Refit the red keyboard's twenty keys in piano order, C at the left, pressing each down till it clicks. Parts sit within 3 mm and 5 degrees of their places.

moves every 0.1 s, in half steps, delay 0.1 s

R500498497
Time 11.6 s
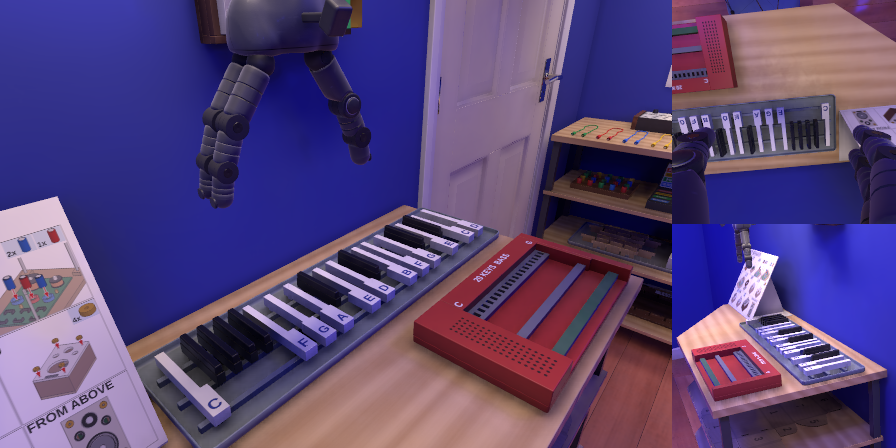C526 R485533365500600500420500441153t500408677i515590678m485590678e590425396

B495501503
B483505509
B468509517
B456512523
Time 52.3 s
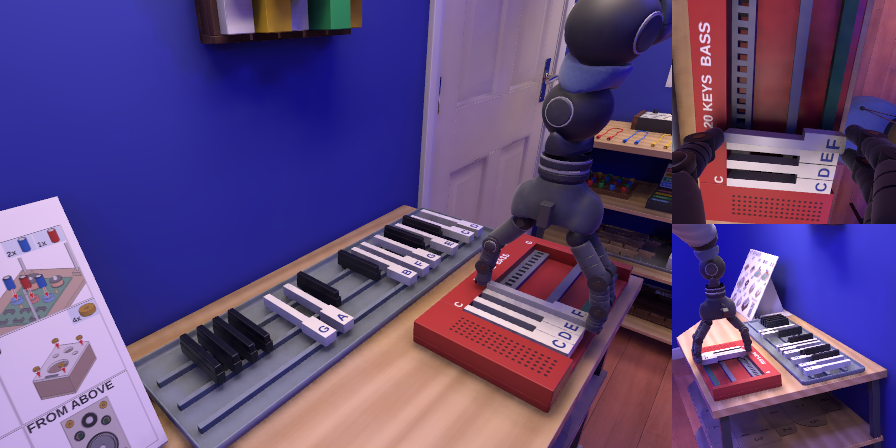C526 R569591386499600498574500433140t500419678i515581679m485581679e665461416

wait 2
R500498497
hold
Rt500505501i500497501m500496501
Rt500501500i500500501m500500501
Rt500498500i500502500m500502500
Rt500497500i500502500m500502500
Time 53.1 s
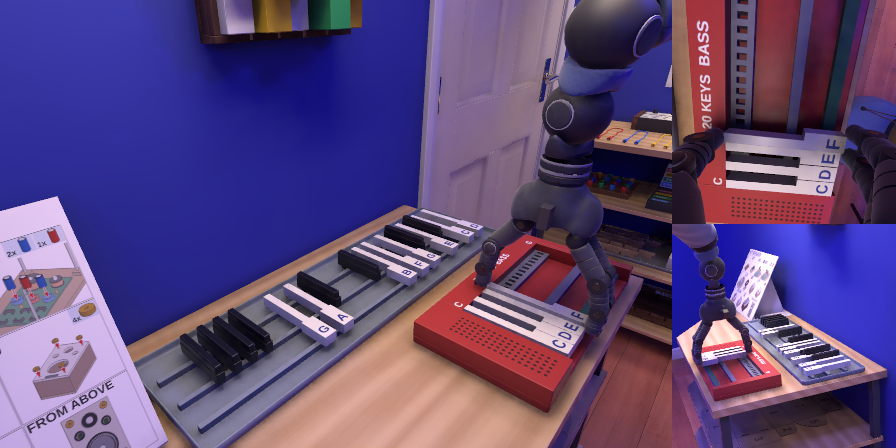C526 R569592386498600498574500433141t500419677i515582679m485582679e665461417

Rt500496500i500503500m500503500
Rt500496500i500503500m500504500
Rt500496500m500502500
hold
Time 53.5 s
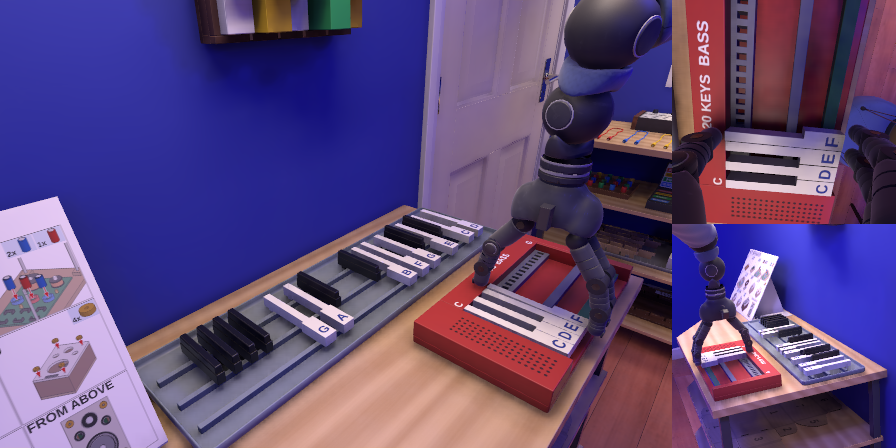C526 R569592386498600498574500433149t500415677i515585679m485586679e665461417

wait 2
R500490497
R500472497
R486466512501502499500e500482494
R465478539503506497500i500501500m500501500e473486494
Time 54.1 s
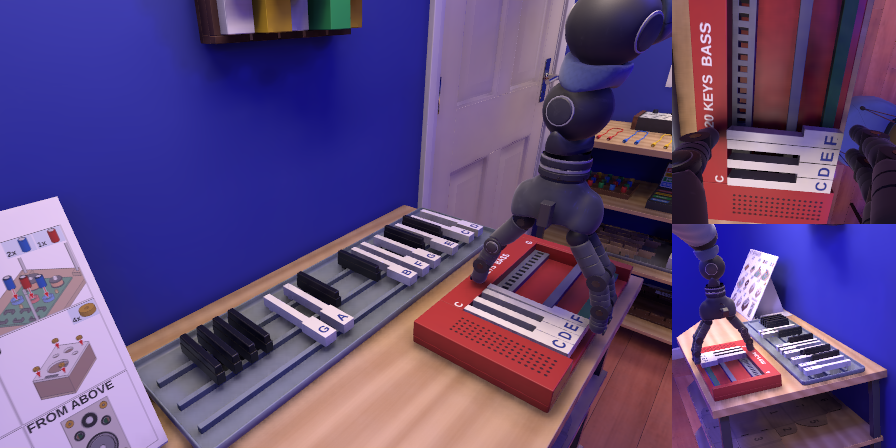C526 R569590386498600498574500433152t500412677i515586679m485586679e665460416

R448494561503508497500e457498497
R441502571t500499499e457506499
R452508559
R473514533
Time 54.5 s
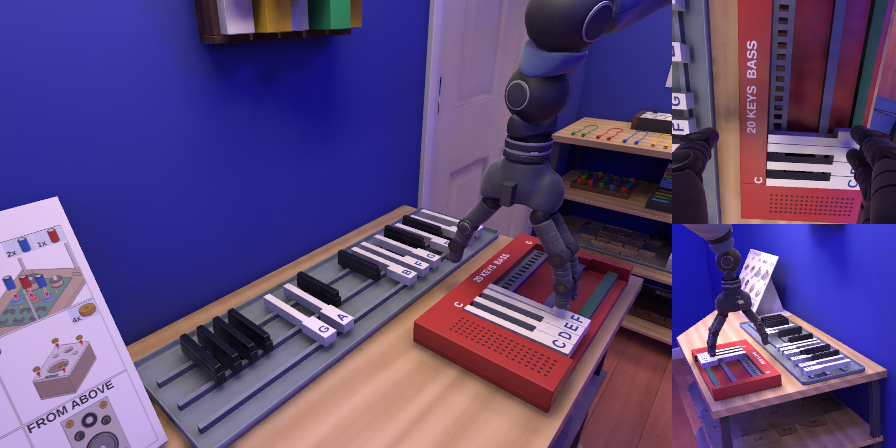C526 R559588397500600499572499430153t500412677i515587679m485587679e658458415

R489518512504500501500
R496514502506500503500
R500512497504500504500
R500510497504500504500
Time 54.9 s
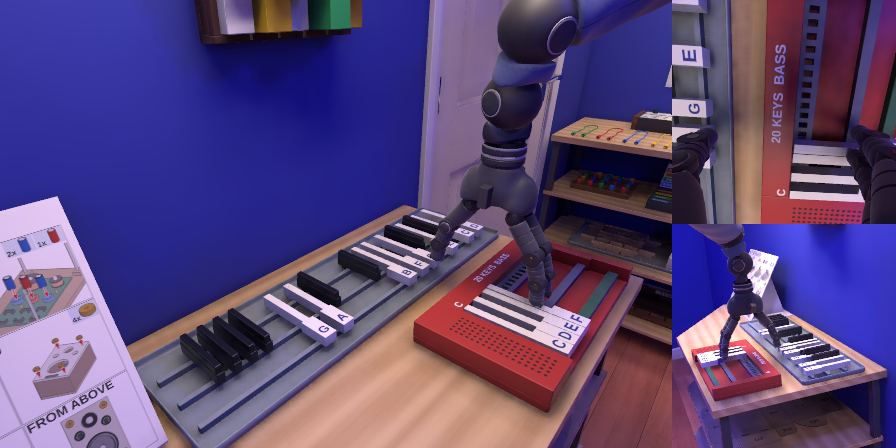C526 R555591402500600501572501430153t500411677i515587679m485588678e654460416

R500510497504500504500m500499500
R500510497
hold
Rm500497501
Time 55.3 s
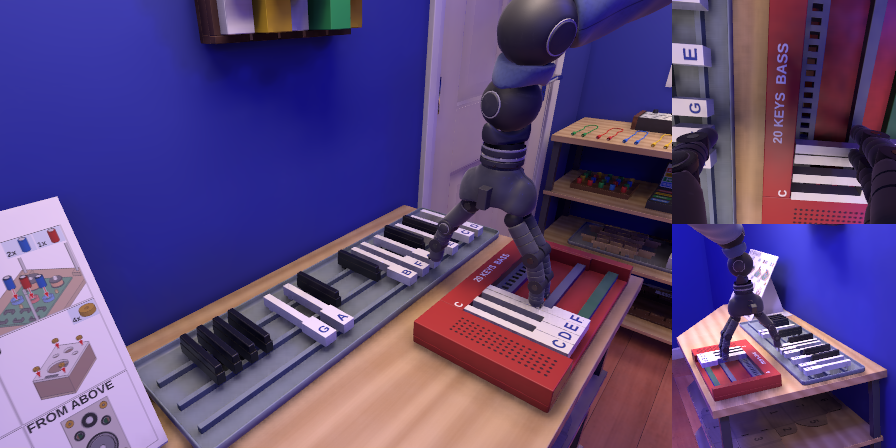C526 R555592403499600500572501431153t500411677i515587679m485590677e654461416

hold
R503496494504500504500t500497500i500504499m500500502
R501478496501500501500
R488468492501500499500
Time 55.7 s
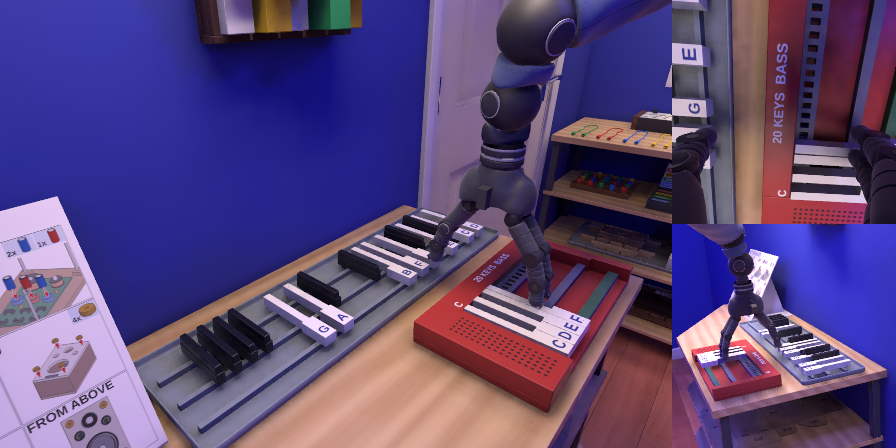C526 R555591402499600500572500431153t500409676i515589678m485589678e654461416

R465474482i500501500
R438486471e440492489
R416492465m500500499e419496486
R404494460e408500482
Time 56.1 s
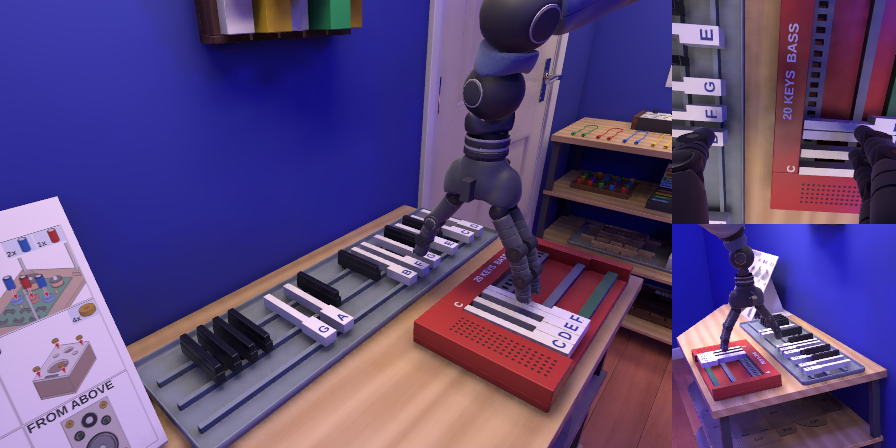C526 R546587399500600500572500431153t500408676i515591678m485590679e647458414

R403496458e405504479
R403496458m500501500e408508476
R404498460e410510475
R406498458500498503500e411510471
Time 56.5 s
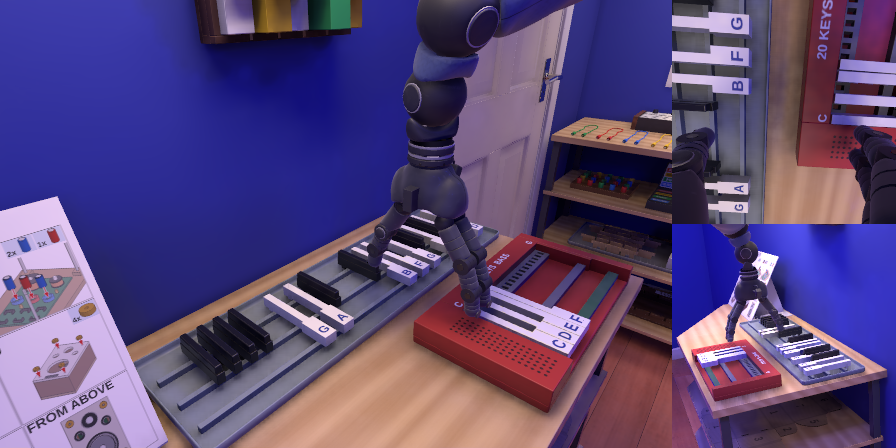C526 R525587391501600500572499431153t500408676i515591678m485590678e627458409

R403496458
R404498460
R403498458
R402502471
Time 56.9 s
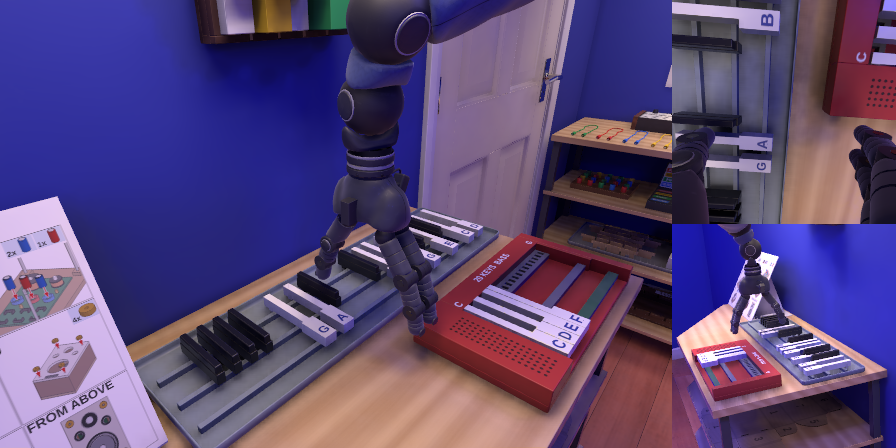C526 R504587382500600500573500431153t500408676i515591678m485591678e607460402

R403512491e411526455
R416520513500498500500e424526459
R434522529
R455520532
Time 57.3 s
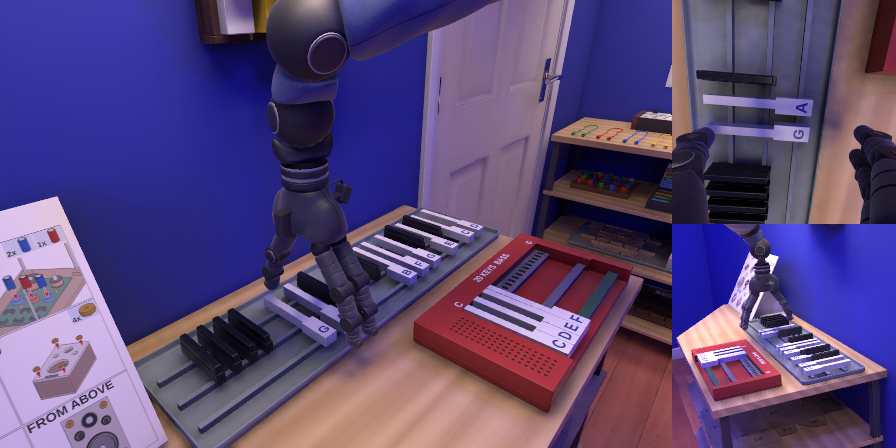C526 R485590382501600499573499432153t500408676i515591678m485591678e589464392

R473514527
R487504515
R494500503
hold
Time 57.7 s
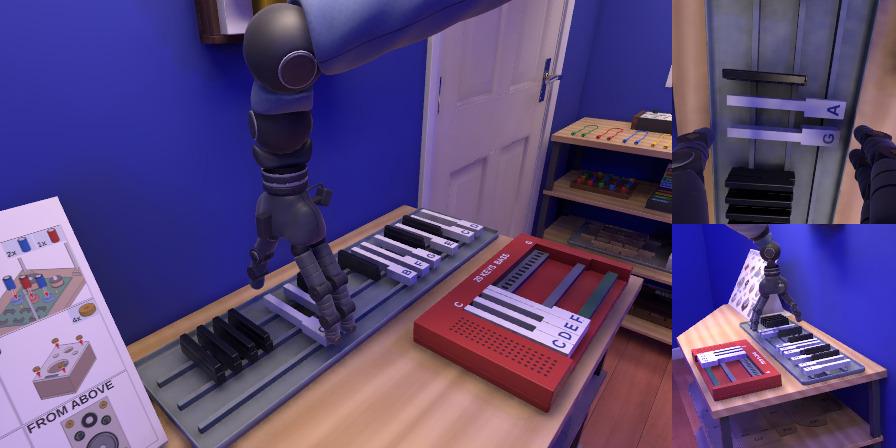C526 R480593387501600499573499432153t500408676i515591678m485591678e584468390

R500498497501500501500
hold
hold
hold
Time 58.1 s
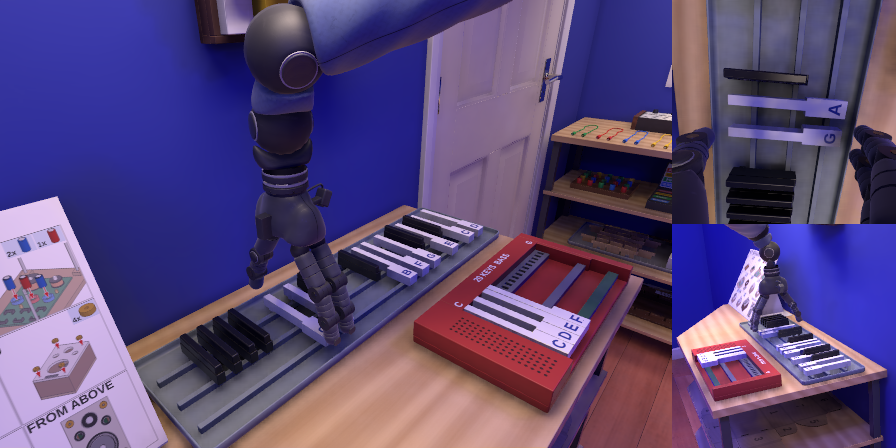C526 R480593387500600500573500432153t500408676i515591678m485591678e584468390

R500510497t500505500i500495500m500496500
R501520499t500512500i500488500m500488500
R503518497t500512500i500488500
Rt500501500i500499500m500501500
R500496497t500502502i500499501m500500501
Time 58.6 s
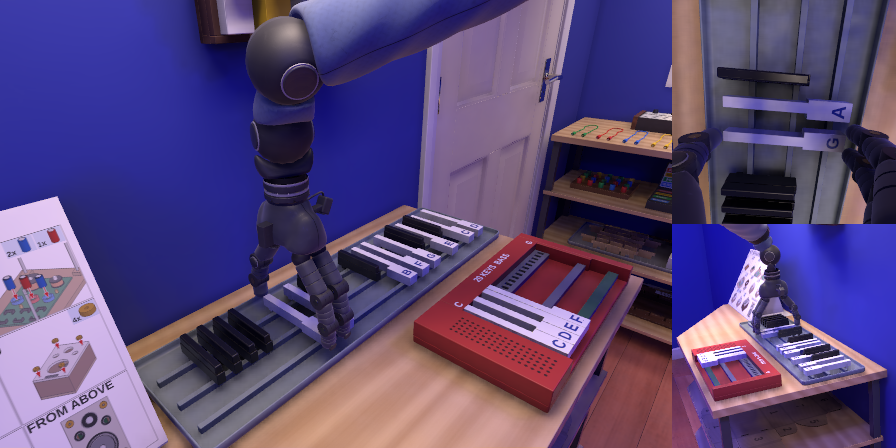C526 R480597387500600500573500432141t500417677i515581678m485581678e583470390

Rt500507503i500496502m500496502
Rt500511503i500492502m500491502
R500494497i500492502
R500484497
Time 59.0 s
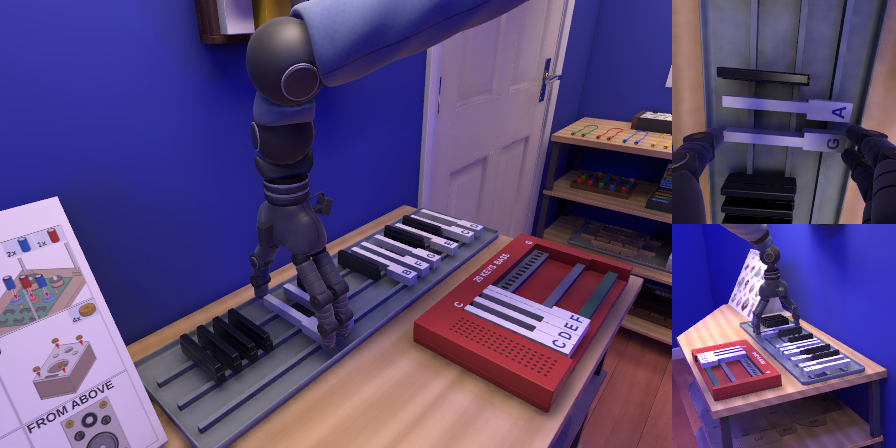C526 R480596387500600500573500432140t500418678i515581679m485581679e583470390

R504474496
R517468481t500509501m500494501
R536466466
R561464456
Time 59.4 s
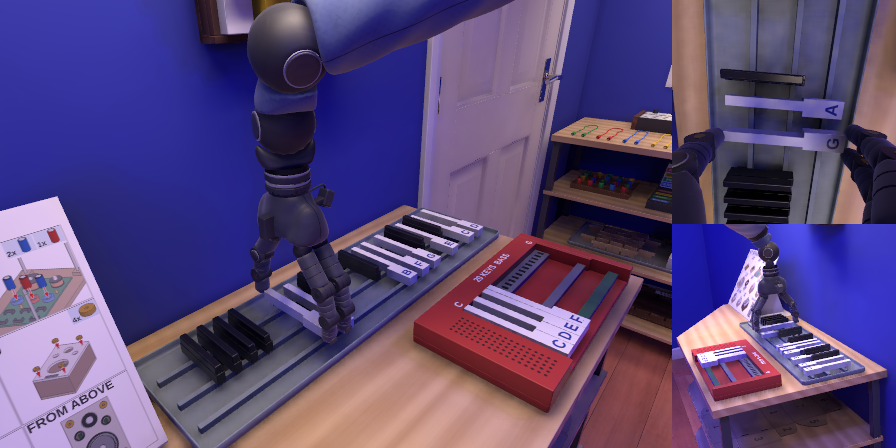C526 R481592386500600500573500432140t500419678i515580679m485581679e585467391

R581462458e561466528
R599472477t500510502i500492501m500492501e575470536
R610484497
R612496510
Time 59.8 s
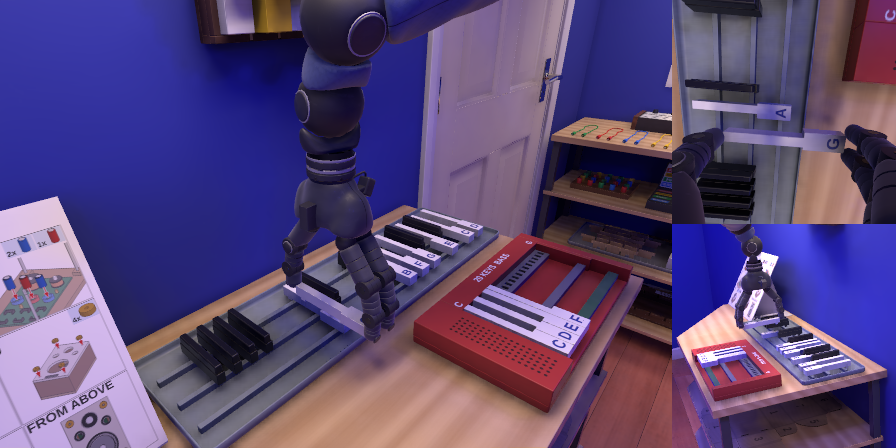C526 R497585379499600501573501432139t500419677i515580679m485580679e599459397

R611498517
R611498517e594494539
R613498516e595494535
R613496516e598496532
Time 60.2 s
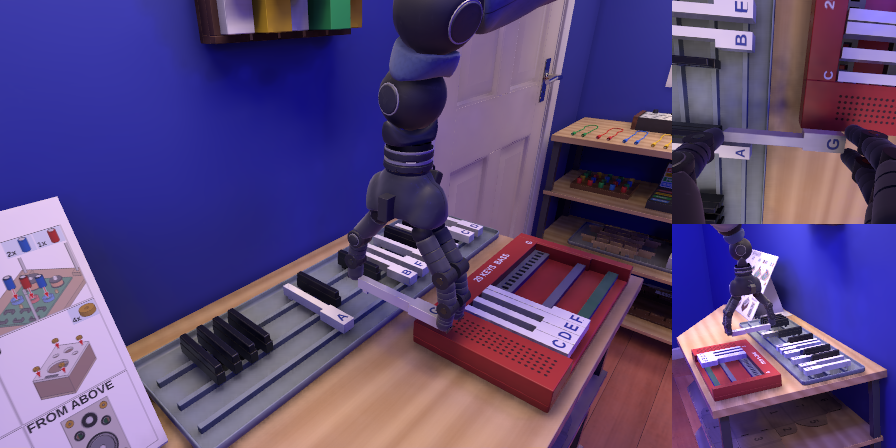C526 R521585382499600500573501432139t500419677i515580678m485580678e620457406

R610496516e598500529
R610498516e600504526
R610498516e602506522
R611498517e607506519
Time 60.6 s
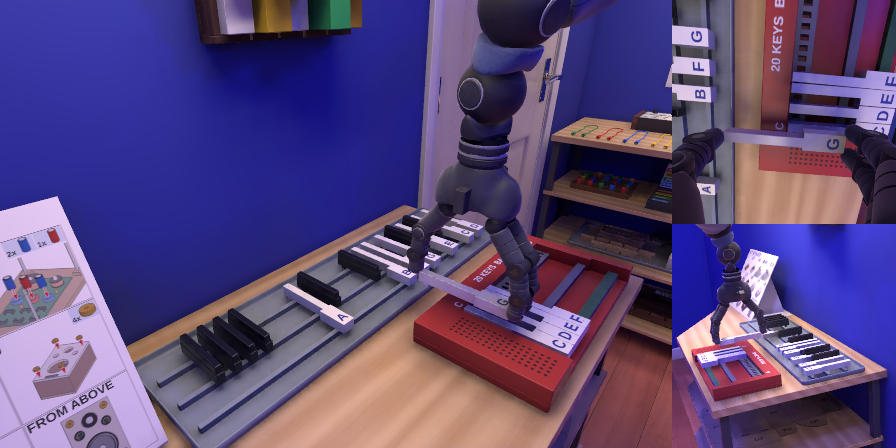C526 R544585385499600500573501432139t500419677i515580678m485580678e642456412

R606496514e601508513
R590500511e588512510
R570504509e568514508
R543506506
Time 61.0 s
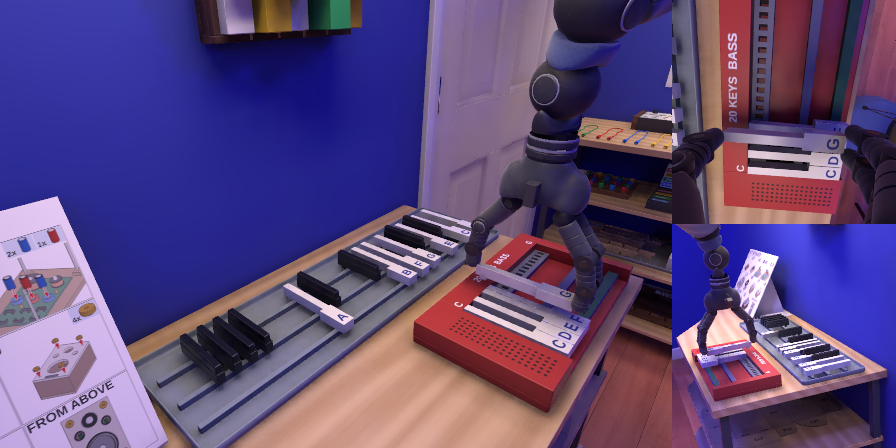C526 R567585389499600500573501432139t500419677i515580678m485580678e664457415

R521506500
R507504498
hold
hold
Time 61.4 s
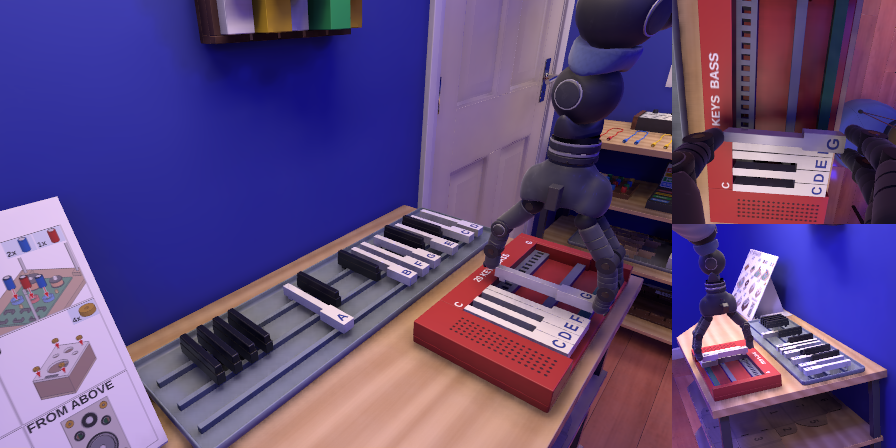C526 R573587390500600500573500432139t500419677i515580678m485580678e670459416

hold
R500502497
R503508497
R503514497
R500514497
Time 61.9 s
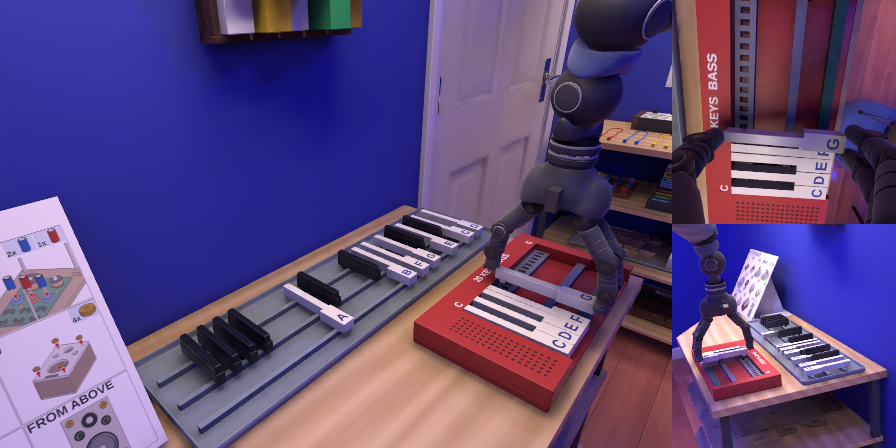C526 R573588390500600500573500432139t500419677i515580678m485580678e670460416

R497512497
R498510496
R500508497
R500506497
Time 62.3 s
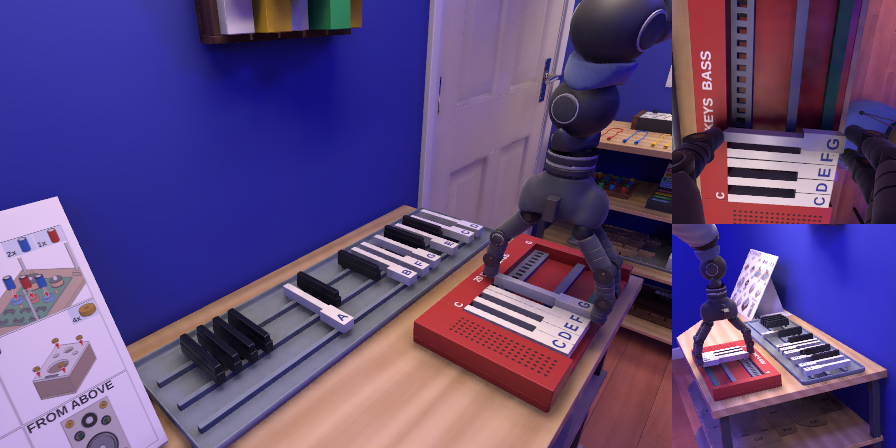C526 R573591390500600500573500432139t500419677i515580678m485580678e669462417

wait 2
Rt500508502i500494502m500494502
Rt500503501i500498501m500498501
Rt500499500i500501500m500501500
Rt500498500i500502500m500502500
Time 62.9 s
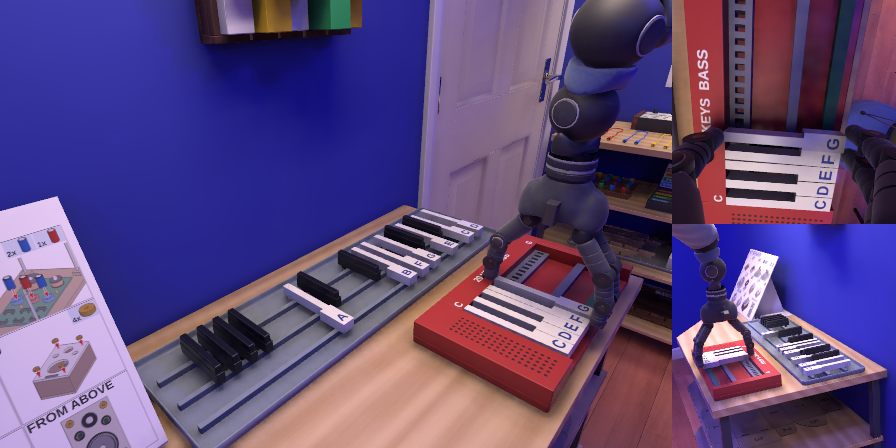C526 R573592390500600500573500432141t500418677i515581678m485581678e669462417

Rt500497500i500503500m500503500
Rt500496500i500504500m500504500
Rt500494500i500504500m500504500
Rt500494499i500503500m500503500
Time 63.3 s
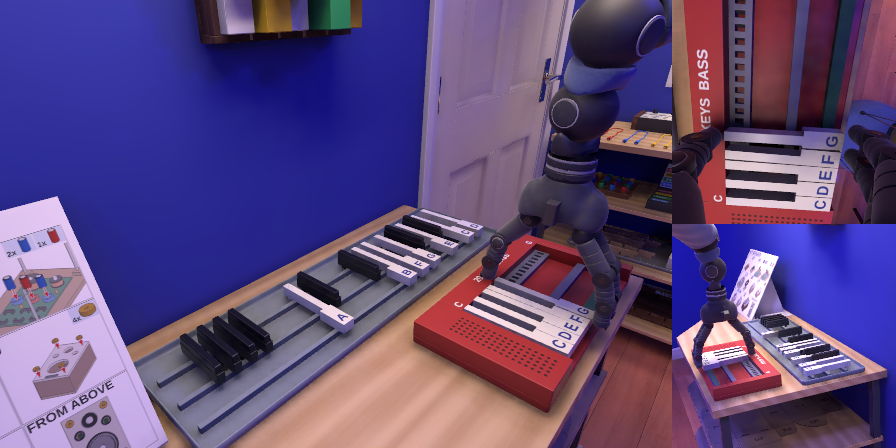C526 R573592390500600500573500432149t500414677i515585678m485585678e669462417

Rt500495499
hold
R500494497
R500480497t500502500
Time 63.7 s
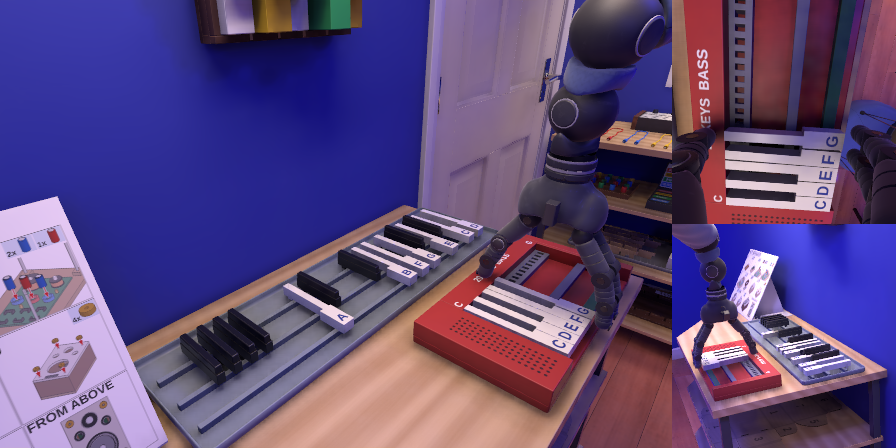C526 R573592390500600500573500432153t500408676i515587678m485587678e669462417

R496466502
R479470527500502500500e497488494
R457486553500504500500e476494497
R444498571e462504501
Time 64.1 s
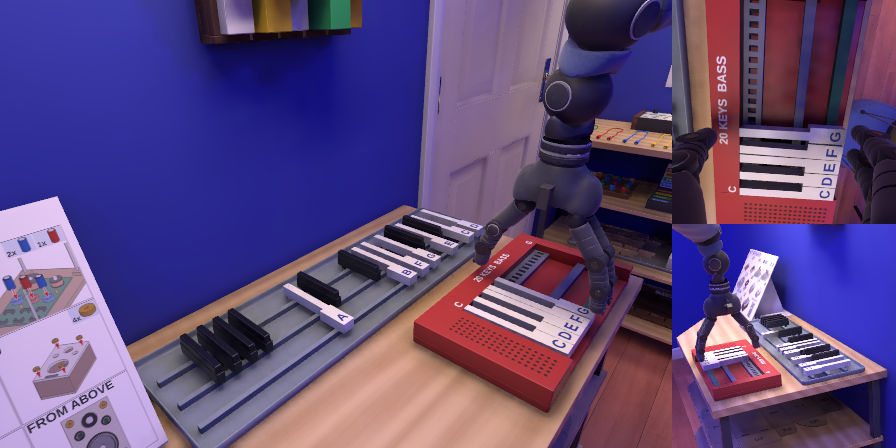C526 R570587394500600500572500431153t500411676i515587678m485587678e669460416

R444504571e459512503
R463512547e472514504
R483518522
R495516506503500503500
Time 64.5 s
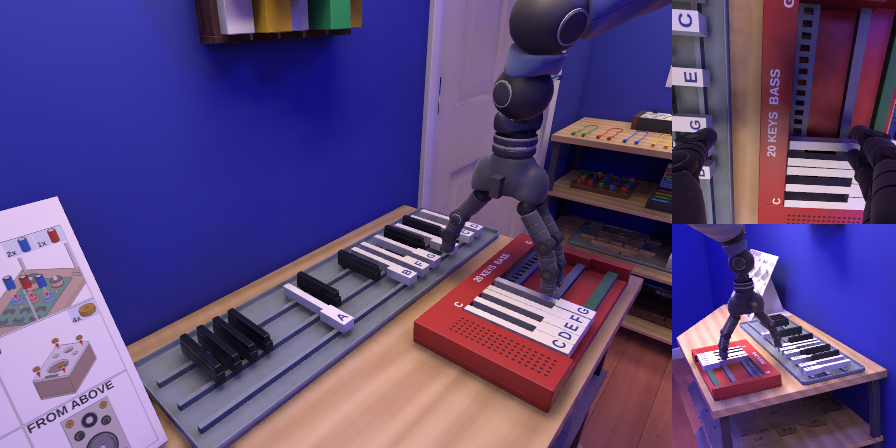C526 R561589406500600499572499431153t500410676i515587678m485587678e661461416

R499514499504500504500
R500510497504500504500
R500510497504500504500
hold
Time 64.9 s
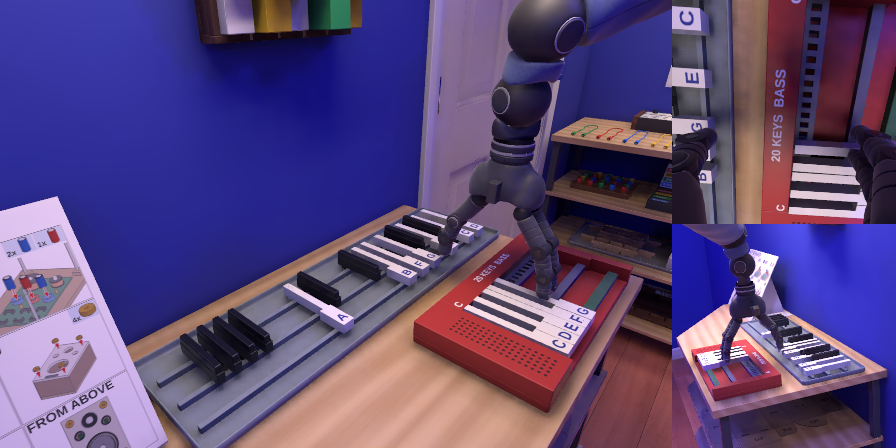C526 R560591407499600500572501431153t500410676i515587678m485589678e661462417

R501510496506502503500
Rm500497501
hold
R503504494t500497501i500503500m500499502
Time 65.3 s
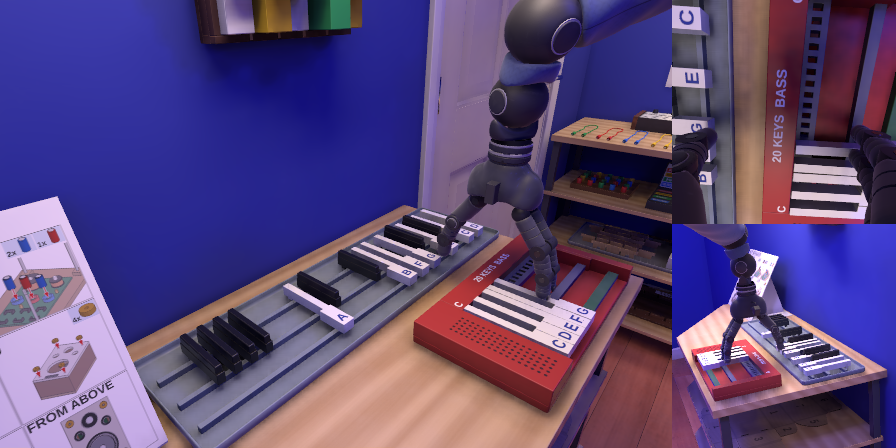C526 R560592407500600500572500431153t500410676i515587678m485590677e660462417

R503488494503502503500
R498472496500502500500m500500502
R478470488m500501500
R455480478
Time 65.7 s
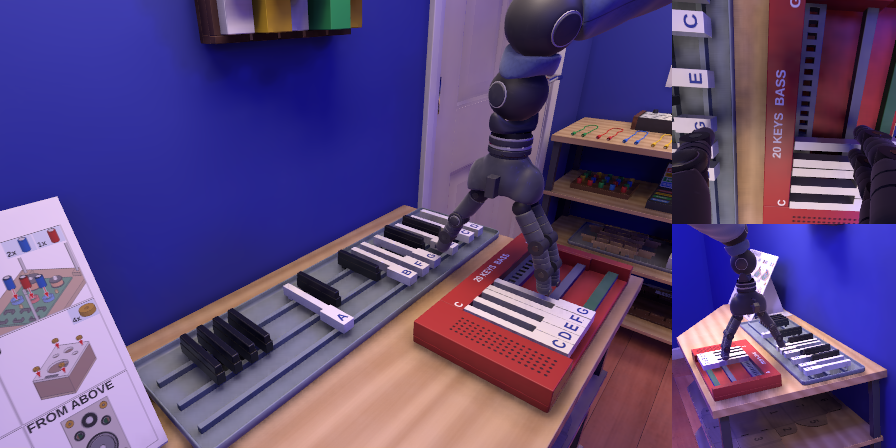C526 R559588407500600499572499430153t500407677i515591678m485590679e660461416

R428490470m500501499e426492490
R412494466e410494486
R403496461e403500482
R406498461e408506482
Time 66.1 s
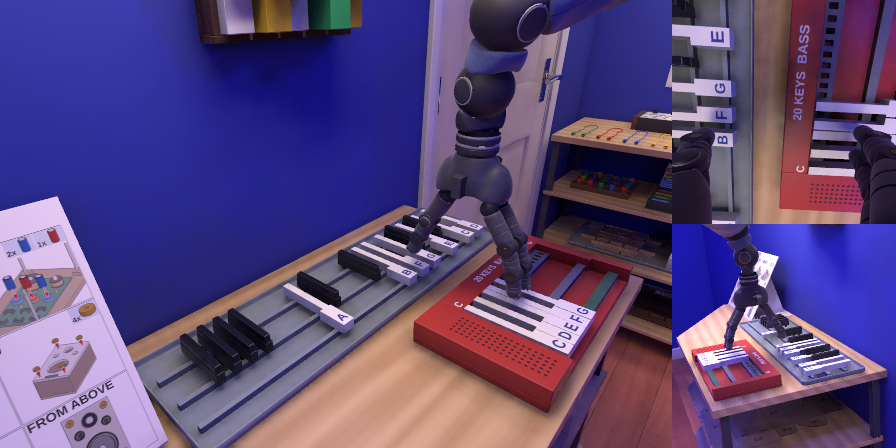C526 R543587401500600500571500430153t500407677i515591678m485590678e646459414

R407496462
R406496461
R406498461
R406498461e409510469
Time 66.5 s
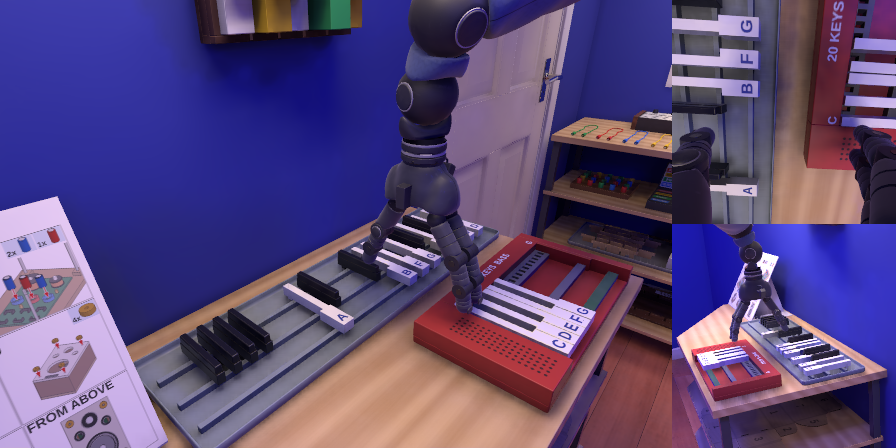C526 R523587394500600500571500430153t500407677i515591678m485591678e626460409

R405498462e409508464
R403498467
R407506486
R411516506
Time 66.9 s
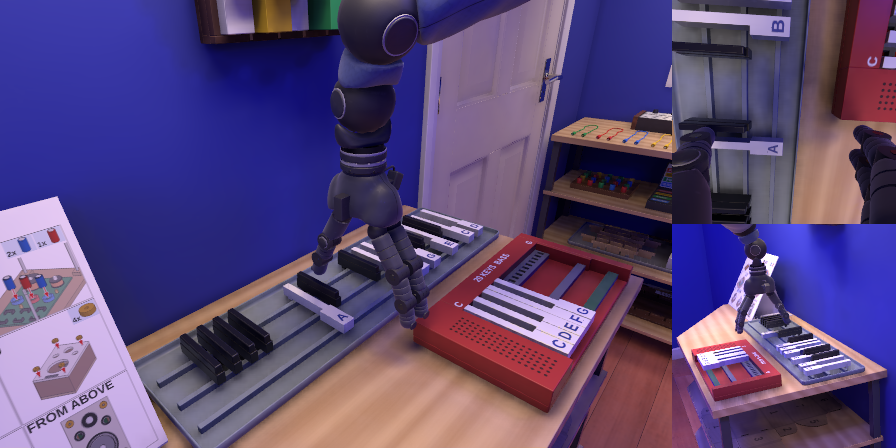C526 R503587387500600500571500430153t500407677i515591678m485591678e607461402

R428522524
R446522532
R468518530
R480510519
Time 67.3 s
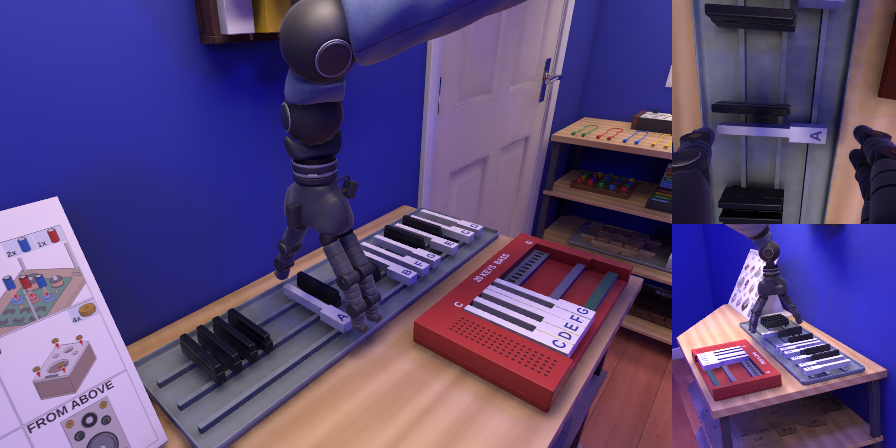C526 R488592392500600499571499430153t500407677i515591678m485591678e593467396

hold
hold
R500498497
hold
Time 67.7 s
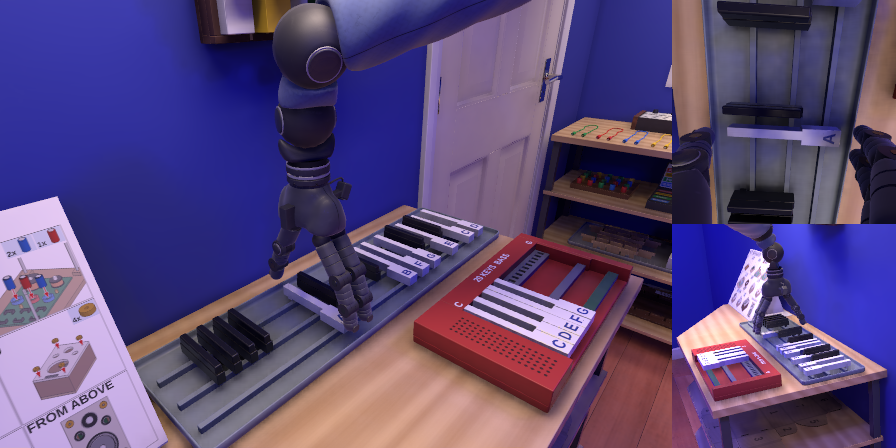C526 R487593394500600500571500430153t500407677i515591678m485591678e591469395

R501500499t500505499i500496500m500496500
R501510499t500513499i500488500m500488500
R500518497500498500500t500511499i500488500m500488500
R500514497t500503500i500501500m500500499
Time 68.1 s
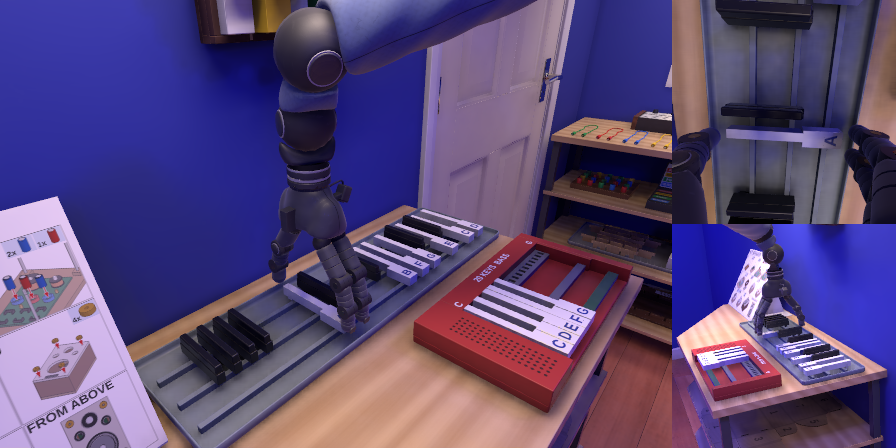C526 R487595394500600500572500430143t500417677i515582679m485582679e591469396

Rt500501502i500500501m500500501
Rt500503502i500497502m500498502
Rt500505501i500494501m500494501
Rt500506501i500494501m500494501
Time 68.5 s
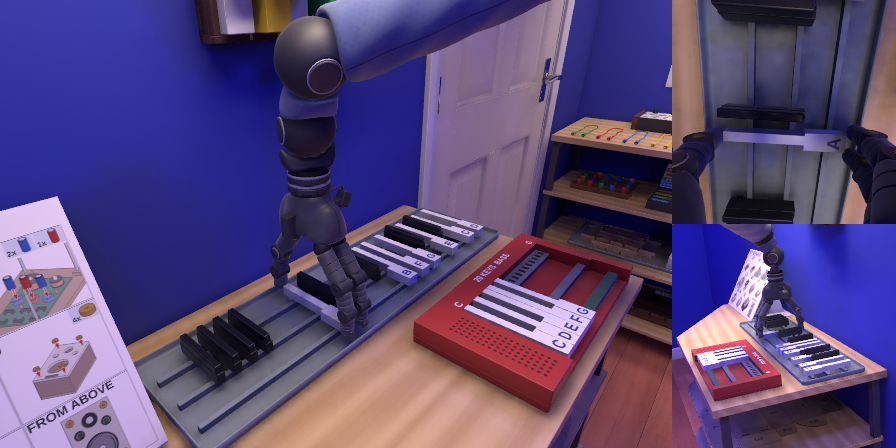C526 R487596394500600500572500431142t500418678i515582679m485582679e590471396

R499494499t500507501i500494501
R500484497t500509502i500494501m500494501e491492492
R503472494t500510502i500493501m500493501
R517466481t500510502i500492501
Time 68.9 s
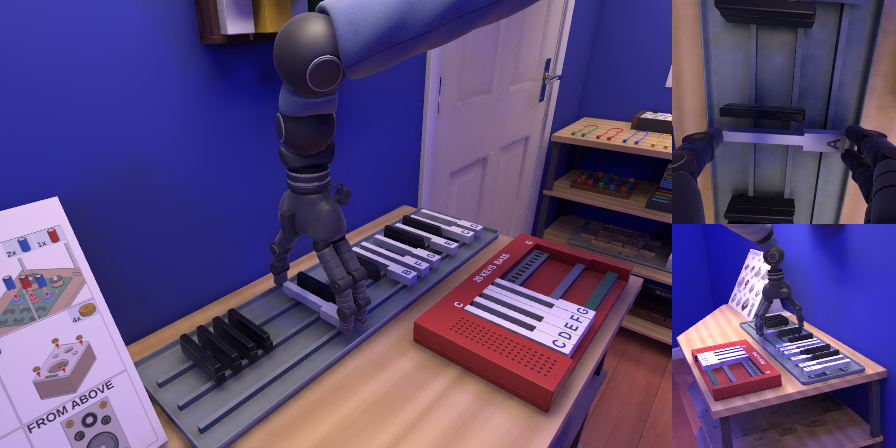C526 R487595394500600500572500431140t500418677i515581679m485580678e590470395

R535466467t500511502m500492502
R559464456
R578462455
R596472474
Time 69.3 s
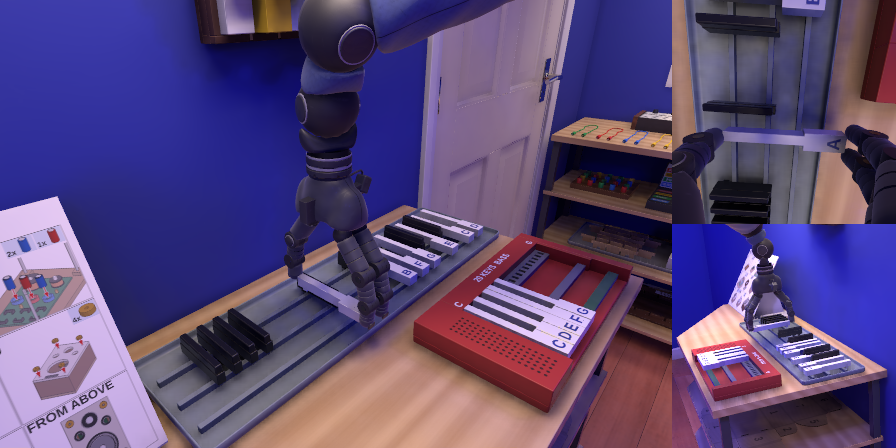C526 R496588388499600500572501431140t500419677i515581678m485581678e598464398

R605484495e584480535
R609494507
R610498510
R608498511
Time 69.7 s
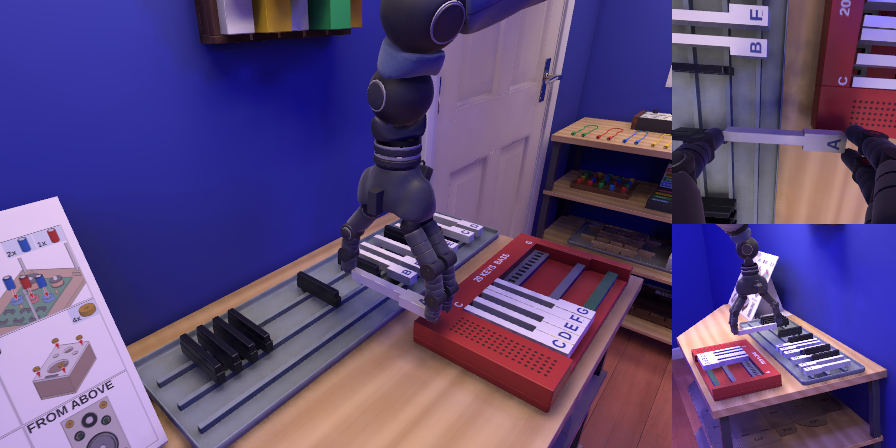C526 R518585387499600500572501431139t500419677i515581678m485581678e616458405

R610498513
R610496513e596496525
R607496513
R607498513
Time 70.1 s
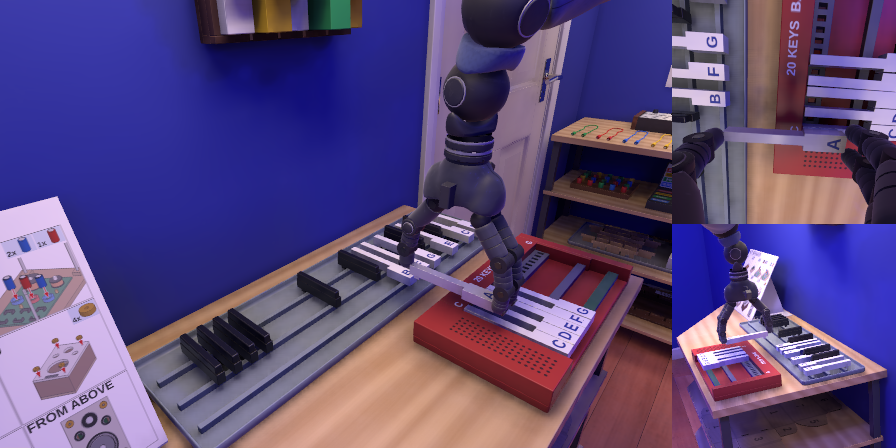C526 R541585389499600500572501431139t500419677i515581678m485581678e638458412

R607498513
R608498511e603506512
R604498510
R590500511
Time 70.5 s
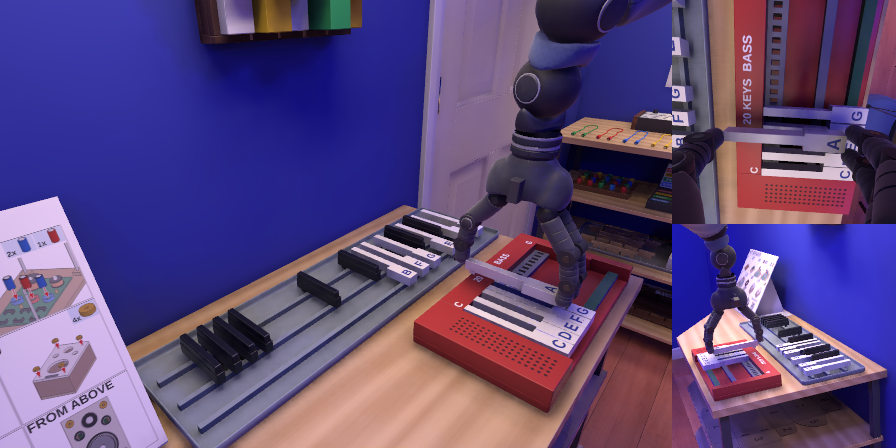C526 R564585393499600500572501431139t500419677i515581678m485581678e660458415

R568504508
R540506504
R520506499
R507502498
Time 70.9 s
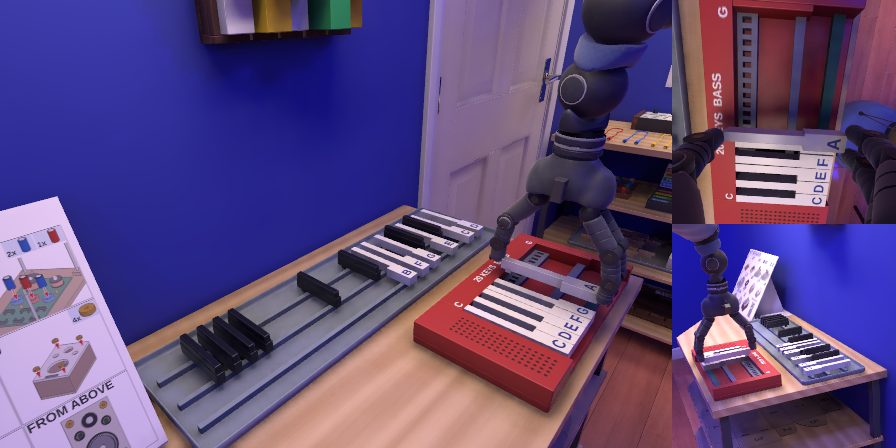C526 R577586394499600500572500431139t500419677i515581678m485581678e676461416

hold
hold
R500498497501500499500
hold
Rt500510502i500491502
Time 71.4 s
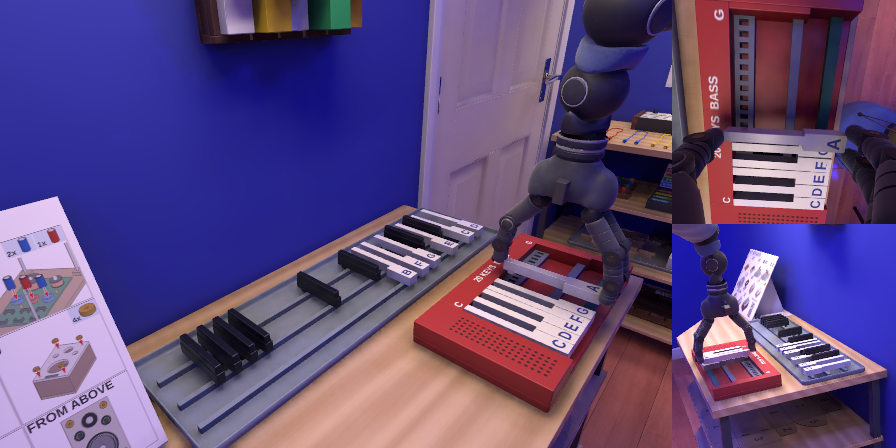C526 R578587394500600500572500431139t500419677i515581678m485581678e676461416

R500502500499502501500
R500508500497502503500
R501514499
R500514497e502510504
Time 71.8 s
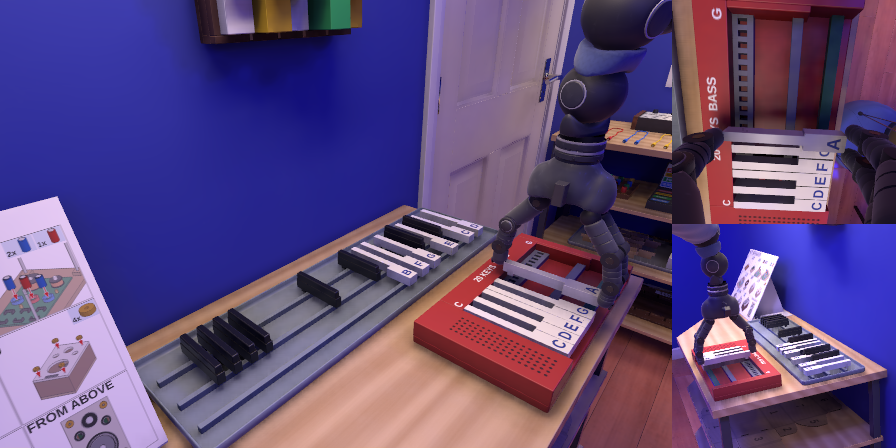C526 R578588394499600499571500430140t500419677i515581678m485580678e677463417

R498512496e502508504
R498510496e502508504
R498508496e502508504
R500504497e500506503
